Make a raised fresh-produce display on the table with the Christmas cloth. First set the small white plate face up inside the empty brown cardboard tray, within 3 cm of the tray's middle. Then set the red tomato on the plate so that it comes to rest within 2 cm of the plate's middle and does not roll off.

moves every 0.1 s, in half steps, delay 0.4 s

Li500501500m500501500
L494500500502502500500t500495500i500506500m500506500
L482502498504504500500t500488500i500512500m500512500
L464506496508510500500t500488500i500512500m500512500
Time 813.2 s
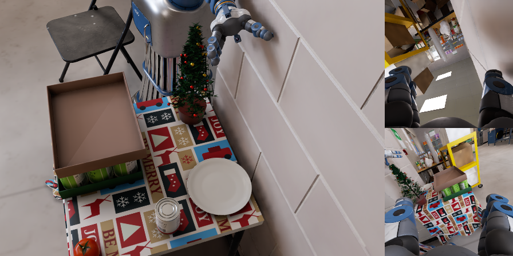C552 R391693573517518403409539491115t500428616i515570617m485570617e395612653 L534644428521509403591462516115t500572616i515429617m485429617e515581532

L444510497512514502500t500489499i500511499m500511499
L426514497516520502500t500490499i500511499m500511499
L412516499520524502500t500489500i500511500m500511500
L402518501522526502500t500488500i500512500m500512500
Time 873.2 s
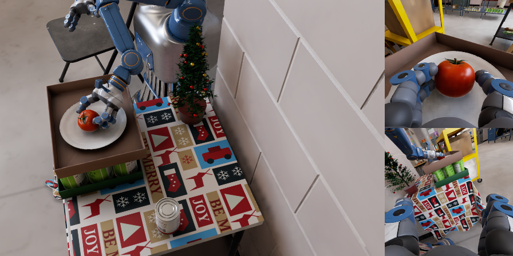C552 R391733573517518403409539491115t500428616i515570617m485570617e395652653 L429725434447541426419499558062t500554616i519473616m485466618e431669539

hold
hold
L498504500t500500501i496491503m500497501
L498502500t500508501i496474504m500481502
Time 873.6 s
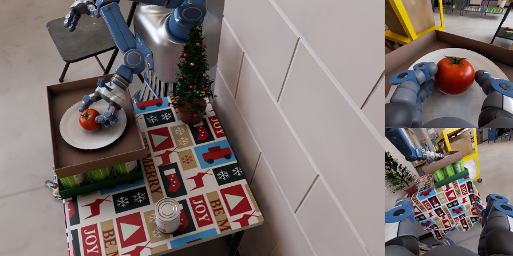C552 R391733573517518403409539491115t500428616i515570617m485570617e395652653 L430725436447541426419499558061t500554616i519473616m485466618e431669540

Lt500513501i496467502m500472500
L498498500t500512500i498471499m500471498
L500496502t500509499i499477497
hold
L500498504
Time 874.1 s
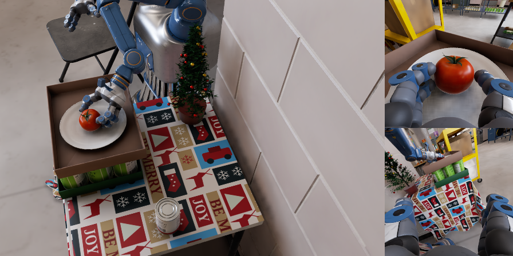C552 R391733573517518403409539491115t500428616i515570617m485570617e395652653 L430726436447542426419500558067t500555616i517467619m485463619e431669540

L502492510
L506484514
L510478518m500499500
L512474522
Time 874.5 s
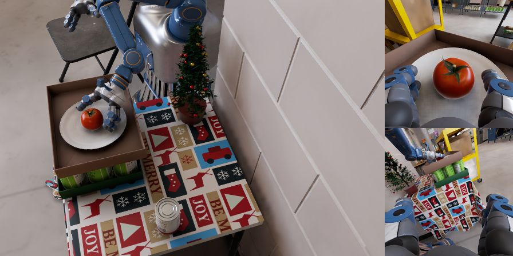C552 R391733573517518403409539491115t500428616i515570617m485570617e395652653 L429725436447542427419500558108t500567616i515437619m485436618e431669540

L512468524504500498500
L514462524508500494500
L518450524514498490500
L520438524522498486500e546420534
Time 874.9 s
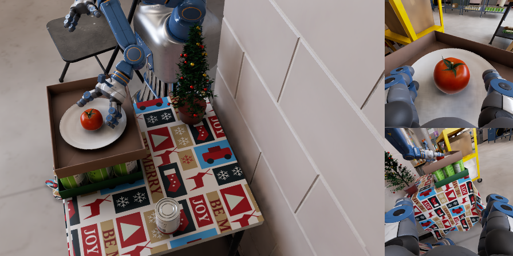C552 R391733573517518403409539491115t500428616i515570617m485570617e395652653 L431722439447542427419500558111t500568616i515434618m485434617e432664544

L522432526524498484500
L524432526524498482500
L524434524524498482500e550442527
L522440520522498484500e530468522
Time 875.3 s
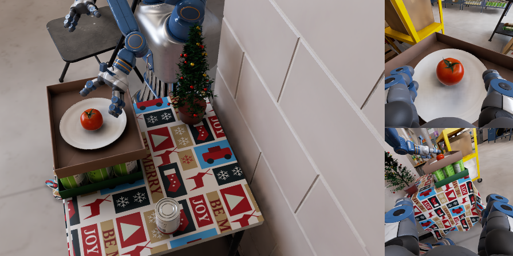C552 R391733573517518403409540491115t500428616i515570617m485570617e395652653 L434712445450551430418499558112t500568616i515434618m485434617e439650550

L516458516516498488500
L510474512512498492500
L506486506
hold
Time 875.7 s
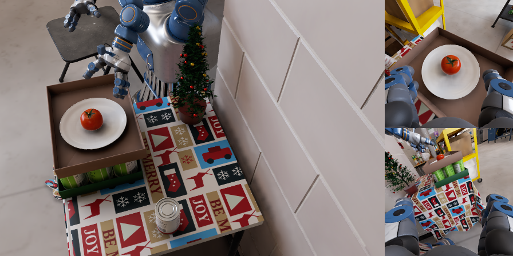C552 R391733573518518403409539491115t500428616i515570617m485570617e395652653 L439699449457567439418499557112t500568616i515434618m485434617e448639555

hold
hold
hold
hold
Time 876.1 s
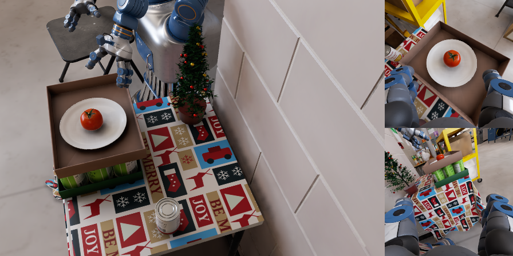C552 R391733573517518403409539491115t500428616i515570617m485570617e396652653 L441692452463574444417500555112t500568616i515434618m485434617e450637557

L500500500
hold
hold
hold
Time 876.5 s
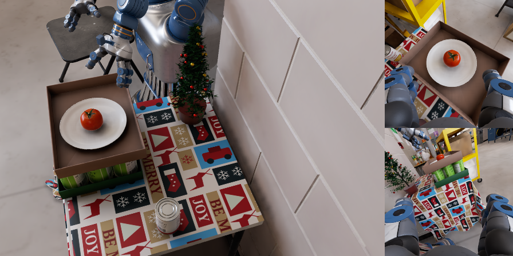C552 R391733573517518403409539491115t500428616i515570617m485570617e396652653 L441692452463574444417500555112t500568616i515434618m485434617e450637557

hold
hold
hold
hold
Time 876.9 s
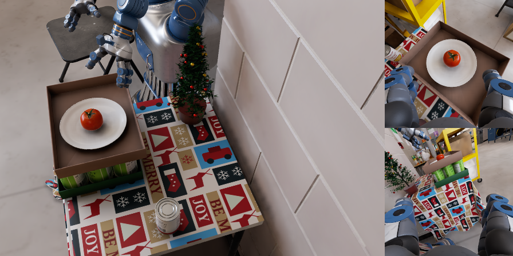C552 R391733573517518403409539491115t500428616i515570617m485570617e396652653 L441693452463574444417500555112t500568616i515434618m485434617e450638557

done
